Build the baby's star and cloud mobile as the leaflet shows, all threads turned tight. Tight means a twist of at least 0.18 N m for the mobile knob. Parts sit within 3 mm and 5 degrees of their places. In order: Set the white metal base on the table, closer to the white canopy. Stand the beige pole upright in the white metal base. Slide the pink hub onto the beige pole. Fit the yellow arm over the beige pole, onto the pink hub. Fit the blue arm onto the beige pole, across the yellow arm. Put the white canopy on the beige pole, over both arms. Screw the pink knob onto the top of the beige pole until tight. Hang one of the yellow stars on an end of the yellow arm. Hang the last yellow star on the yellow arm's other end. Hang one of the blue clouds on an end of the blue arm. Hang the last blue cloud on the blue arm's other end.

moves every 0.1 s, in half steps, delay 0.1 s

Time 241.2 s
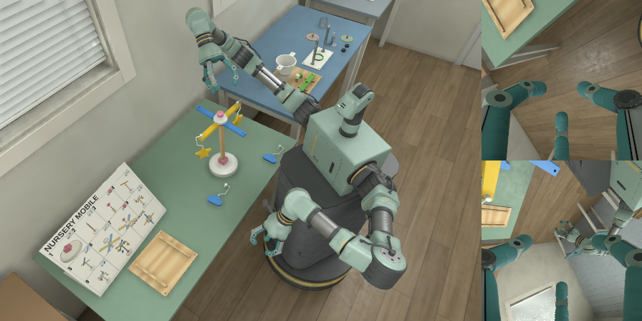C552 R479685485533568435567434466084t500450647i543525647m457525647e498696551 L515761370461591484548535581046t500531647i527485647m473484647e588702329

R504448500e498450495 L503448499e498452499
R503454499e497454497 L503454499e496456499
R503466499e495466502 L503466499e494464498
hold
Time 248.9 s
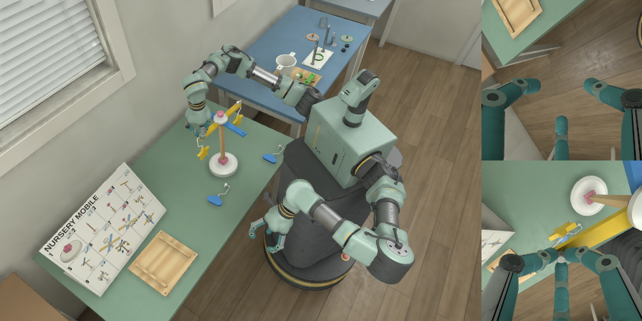C552 R457737473500600500599500483011t500485646i512506646m489506646e487693535 L516752370461591484548535581064t500540647i534480647m465480647e588693329

Rt500492500i508505500m491505500 Li501500500
hold
Rm494504500
Rt500498500
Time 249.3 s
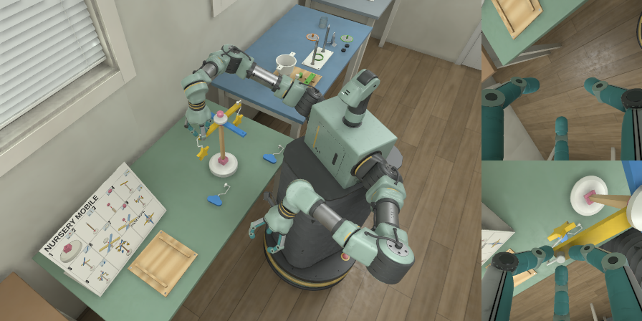C552 R457737473500600500599500483028t500478646i519510646m481511646e487693535 L516752370461591484548535581065t500541647i535480647m465480647e588693329

L502496501
Ri501501500 L504486501
R504496500 L506474502
R504488501 L509458505
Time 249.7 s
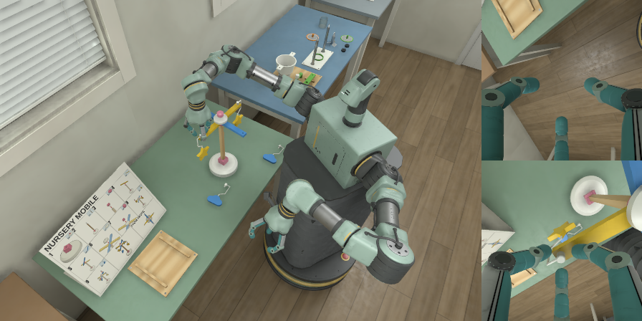C552 R457737473500600500599500483031t500476646i521511646m479512646e487693535 L516751370461591484548535581065t500541647i535480647m465480647e588692329

R504478501 L514446507
R503458503 L522428510
R504440506 L528414510
R505420521498506506500 L531404509
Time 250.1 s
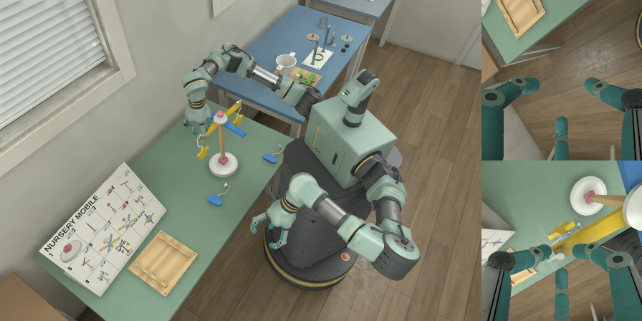C552 R457732473500600500599500483032t500476646i521512646m479512646e488690534 L518741371461591484548535581065t500541647i535480647m465480647e591686331

R507410539498512512500 L530404507
R507414560496518522500 L523418507
R511426574494524528500 L517440506
R512446583493530530500 L509466503
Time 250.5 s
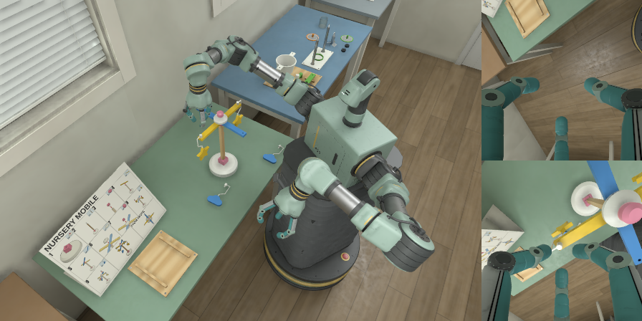C552 R458718480491600498597508476032t500476646i521512646m479512646e494683542 L522726372461591484548535581065t500541647i535480647m465480647e596679333

R513460586493532530500
R515476585493536525500
R517488579492538521500
R521502570492542516500
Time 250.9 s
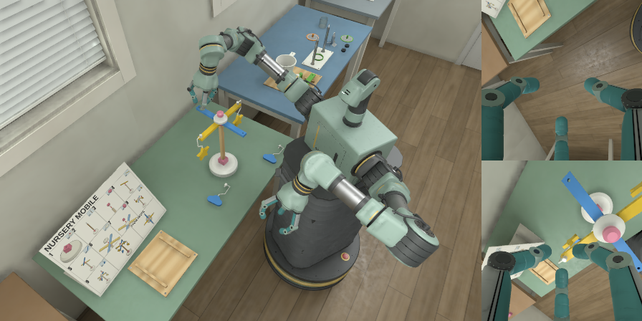C552 R459712496473596497586523454032t500476646i521512646m479512646e501686556 L523724373461591484548534581065t500541647i535480647m465480647e596679334

R523514558491542514500
R525526541489542513500
R525536524487542512500
R528544506485540511500
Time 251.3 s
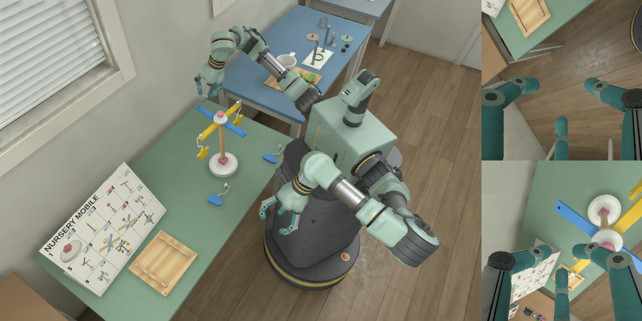C552 R462715504465594499571526435032t500476646i521512646m479512646e505692564 L523724373461591484548535581065t500541647i535480647m465480647e596679334

R528546493484536509500
R526538488486528508500
R521526491491520507500
R512512496496512505500
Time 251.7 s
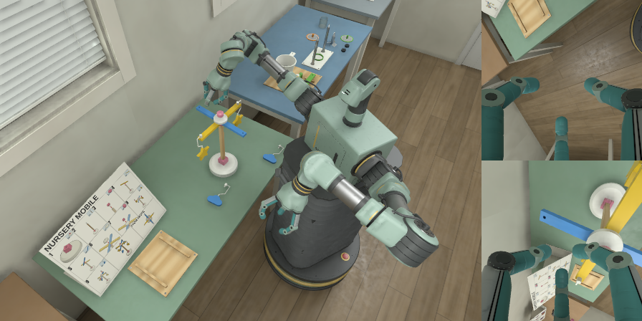C552 R466722504459591499555523420032t500476646i521512646m479512646e504698567 L523724373461591484548535581065t500541647i535480647m465480647e596679334

R507504498
hold
hold
hold
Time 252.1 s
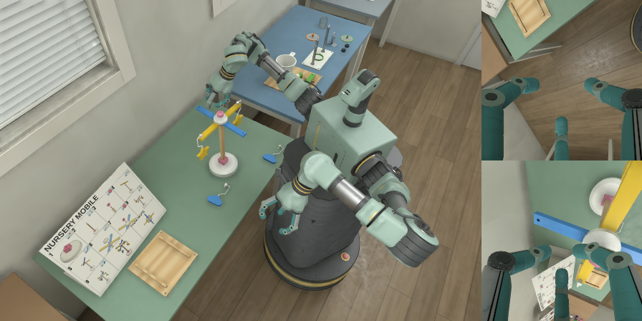C552 R467724503458591499551523417032t500476646i521512646m479512646e504698567 L523724373461591484548535581065t500541647i535480647m465480647e596679334

B500500497
B498499489
B495498478
B493498466
B491497454
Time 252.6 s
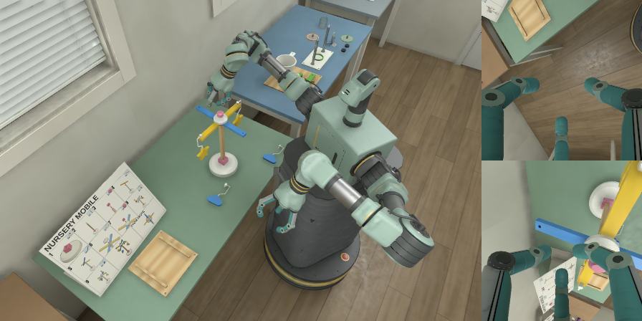C552 R470724510458591501548523415032t500476646i521512646m479512646e512698574 L520724377461591486552534578065t500541647i535480647m465480647e590679336

B489496444
B488496436
B487496430
B485495425
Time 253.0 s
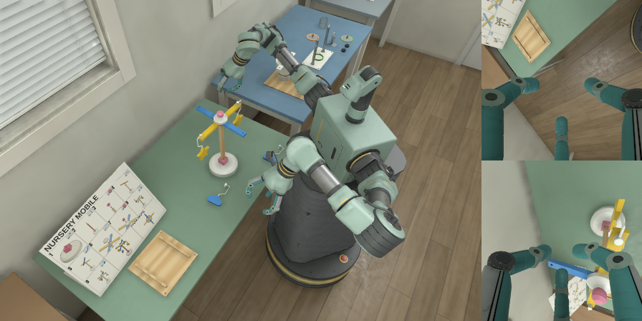C552 R483724535459591508533523408032t500476646i521512646m479512646e538698592 L510724396459591493564535568065t500541647i535480647m465480647e571679343

B484495422
B484495420
L504496500 B485495421
B485495424
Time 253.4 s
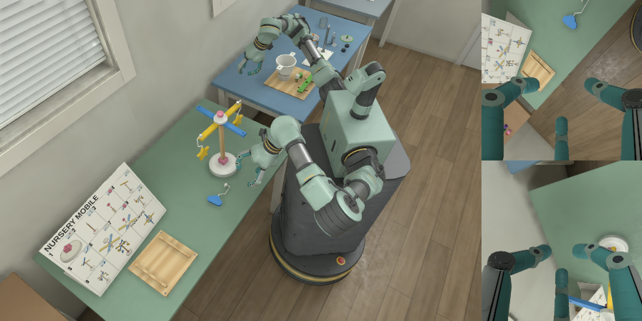C552 R509724565462591517511523403032t500476646i521512646m479512646e575698608 L502724423458591503578535552065t500541647i535480647m465480647e549679358

B486496428
R501496496500500500500 B487496434
B489496442
B491496452
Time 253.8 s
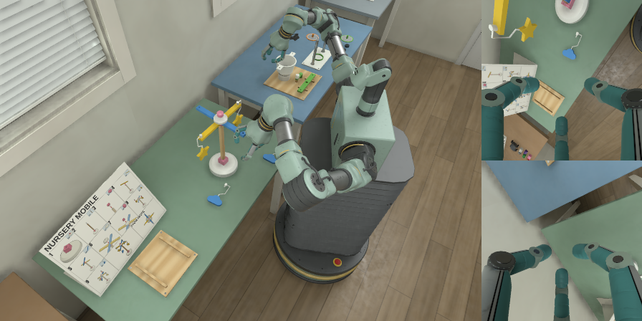C552 R536724586466591525490523403032t500476646i521512646m479512646e608698614 L501723448460591511587535534065t500541647i535480647m465480647e534679374

B493497463
B495498474
B497499486
hold
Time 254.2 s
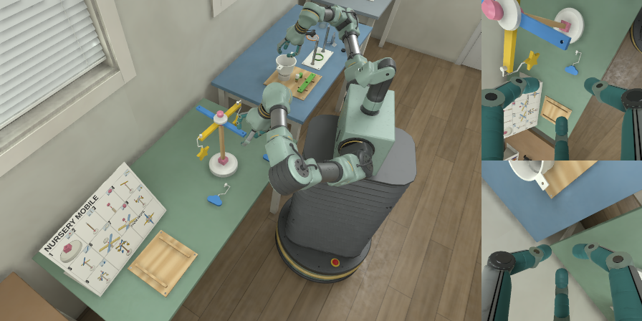C552 R551724595469591528480522405032t500476646i521512646m479512646e622698615 L502723461461591515590535525065t500541647i535480647m465480647e528679382

hold
hold
hold
hold
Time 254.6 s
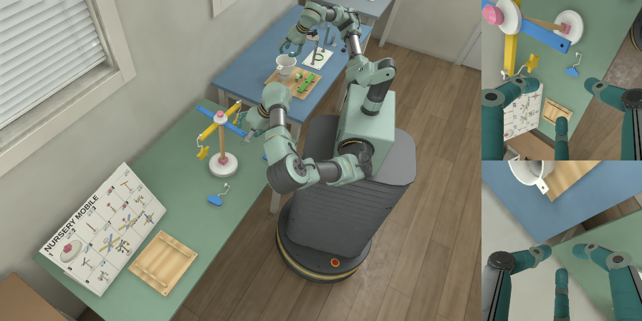C552 R551724594469591528481523405032t500476646i521512646m479512646e622698615 L502724461461591515590534525065t500541647i535480647m465480647e528679382

L501500496503496499500
L497504490503490497500
L490514486508478495500
L488526481511468493500
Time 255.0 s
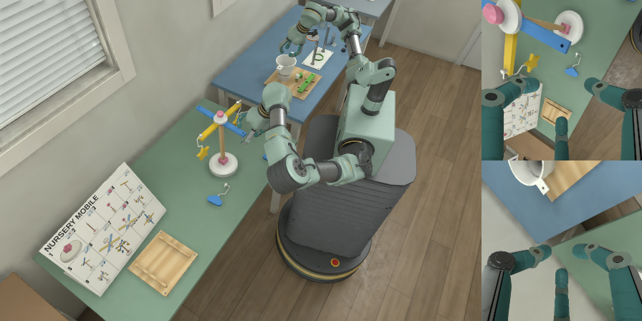C552 R551724594469591528481523405032t500476646i521512646m479512646e622698615 L501724460461591515590533529065t500541647i535480647m465480647e528680381

L486538480514462492500
L486546480515458493500
L484548479517458494500
L484552479517456496500
